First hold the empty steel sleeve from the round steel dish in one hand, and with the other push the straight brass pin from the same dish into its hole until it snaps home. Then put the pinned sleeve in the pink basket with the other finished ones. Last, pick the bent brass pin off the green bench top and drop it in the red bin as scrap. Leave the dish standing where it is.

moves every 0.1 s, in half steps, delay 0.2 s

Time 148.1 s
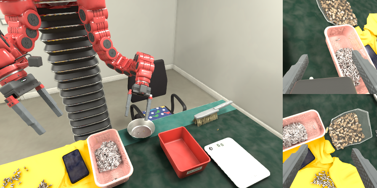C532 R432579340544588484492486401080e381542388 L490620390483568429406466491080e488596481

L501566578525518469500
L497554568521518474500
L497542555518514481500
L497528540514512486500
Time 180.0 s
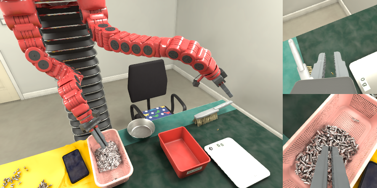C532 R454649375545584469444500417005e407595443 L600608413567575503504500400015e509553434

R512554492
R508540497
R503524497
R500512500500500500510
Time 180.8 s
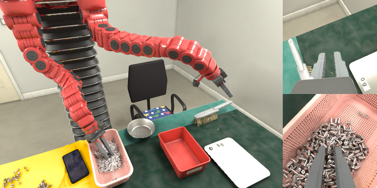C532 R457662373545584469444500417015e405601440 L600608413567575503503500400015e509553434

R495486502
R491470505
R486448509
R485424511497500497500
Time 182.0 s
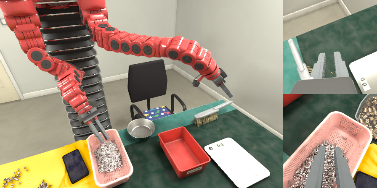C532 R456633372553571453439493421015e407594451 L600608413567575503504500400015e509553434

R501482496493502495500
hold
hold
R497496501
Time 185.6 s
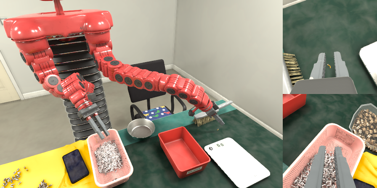C532 R458628371555565447438490422015e419614446 L600652413567575503504501400015e509596434

R497498501 L497512501
hold
hold
L497498503
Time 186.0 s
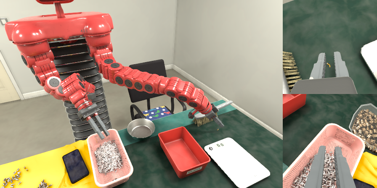C532 R457627371555564447438490422015e420615445 L600655413567575503503500400015e509599434

hold
hold
hold
hold
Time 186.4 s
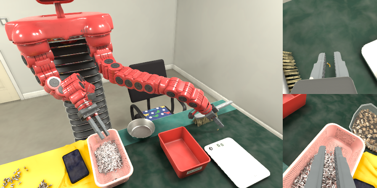C532 R457628371555565447438490422015e420615445 L600656413567575503504500400015e509600434

hold
hold
hold
hold
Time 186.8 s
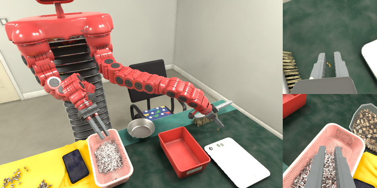C532 R457628371555565447438490422015e420615445 L600656413567575503504500400015e509600434

hold
hold
hold
hold
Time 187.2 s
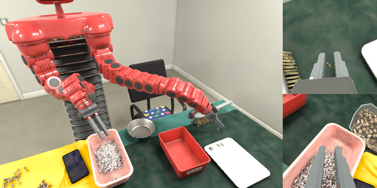C532 R457628371555565447438490422015e420615445 L600656413567575503504500400015e509600434

hold
hold
hold
hold
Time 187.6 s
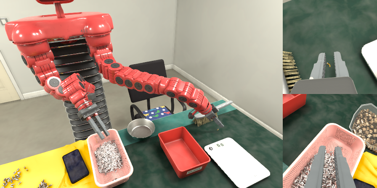C532 R457628371555565447438490422015e420615445 L600656413567575503504500400015e509600434

hold
hold
hold
hold
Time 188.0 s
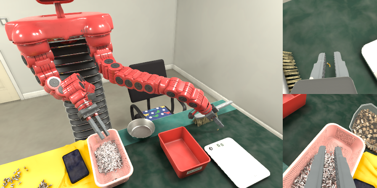C532 R457628371555565447438490422015e420615445 L600656413567575503504500400015e509600434

hold
hold
hold
hold
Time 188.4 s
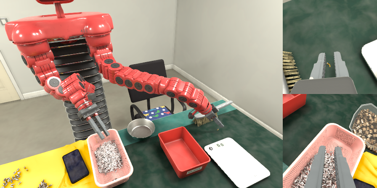C532 R457628371555565447438490422015e420615445 L600656413567575503504500400015e509600434

hold
L495500502
L495506502
L494516504
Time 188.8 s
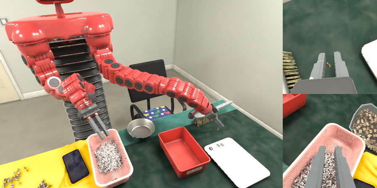C532 R457628371555565447438490422015e420615445 L600656413567575503504500400015e509600434

L494524504
L493530506
L494530504
L494524504
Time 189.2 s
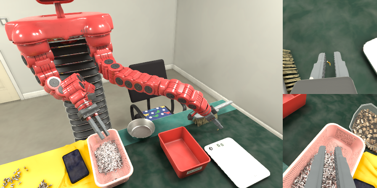C532 R457628371555565447438490422015e420615445 L599659414567575503503501400015e509602434

L494516504
L497508503
hold
L497498501
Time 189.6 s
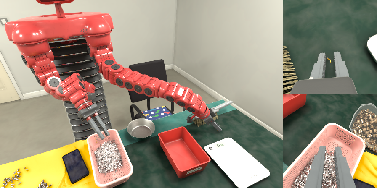C532 R457628371555565447438490422015e420615445 L599663414567575503504501400015e509605435

hold
hold
hold
hold
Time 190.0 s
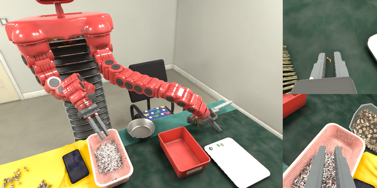C532 R457628371555565447438490422015e420615445 L599664414567575503504501400015e509605435

L495494502
hold
hold
hold
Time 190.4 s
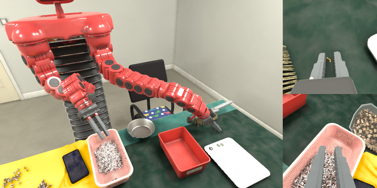C532 R457628371555565447438490422015e420615445 L599664414567575503503500400015e509605435

hold
hold
L499500504
L500504504
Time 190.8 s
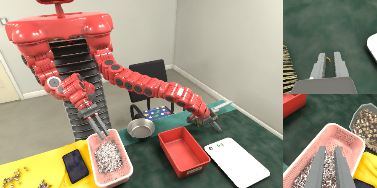C532 R458628371555565447438490422015e420615445 L599664414567575503503500400015e509605435

L500506504
L499504502
L498500499498500499500
hold
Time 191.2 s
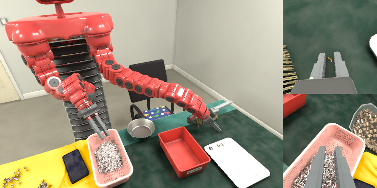C532 R457628371555565447438490422015e420615445 L599665415567575503504501400015e509605435

hold
hold
L496500499500500500495
hold
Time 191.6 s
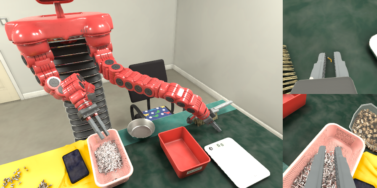C532 R457628371555564447438490422015e420615445 L599665415567574503504500400015e509606435

L497500501500500500496
L497500501
L497500501500500500497
hold
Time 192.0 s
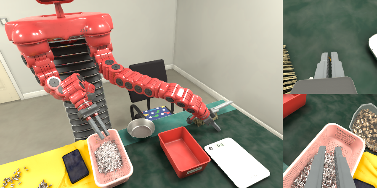C532 R457628371555565447438490422015e420615445 L599665414567574503504500400005e509606435

hold
hold
hold
L497500501500500500504
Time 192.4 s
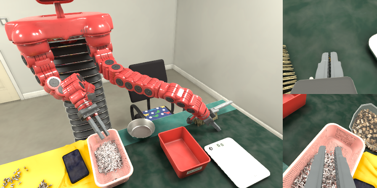C532 R457628371555564447438490422015e420615445 L599665414567574503504500400003e509606435

hold
hold
L497490501
L497478501500502500500
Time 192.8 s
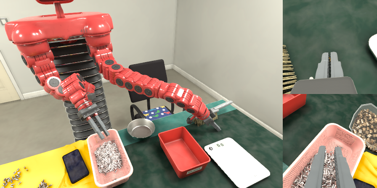C532 R457628371555564447438490422015e420615445 L599665414567574503504500400003e509606435

L497452501499504502500
L496424500501508503500
L493398501502512505500e500428494
L488384497503514508500e500412496
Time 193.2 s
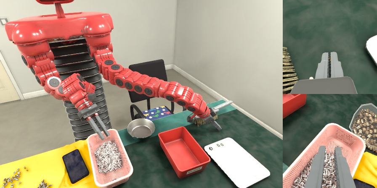C532 R458628371555565447438490422015e420615445 L599661414567575502503500400003e509605435

L467386485503518510500e484412491
L440402472503520510500e462434487
L410436455503522510500e439468480
L391466444503520508500e425500478
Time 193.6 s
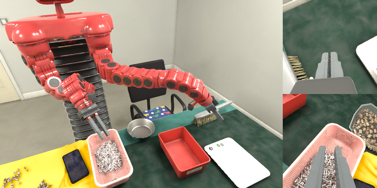C532 R458628371555565447438490422015e420615445 L597644413564577497494501400003e508593435

R497498501 L380490439503518508500e426534486
L379500437501518507500e444560501
L379502437501518507500e468576520
L379508437503520508500e484572524
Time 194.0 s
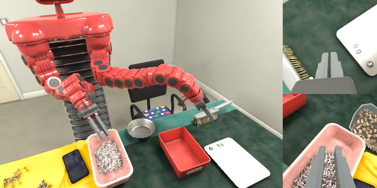C532 R457628371555565448438490422015e420615445 L580638404560580490483501402003e497590433

L375514435503520510500e487556516
R497498501 L374518437502520512500e480538507
L376512438500518511500
L376510438501518509500
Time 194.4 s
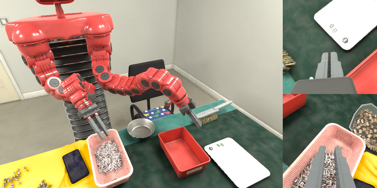C532 R457628371555565447438490422015e420615444 L561638394556581485472501404003e492602437

L389508445501516509500
R497498501 L405506451501514507500
L428504465501512507500
L445502471
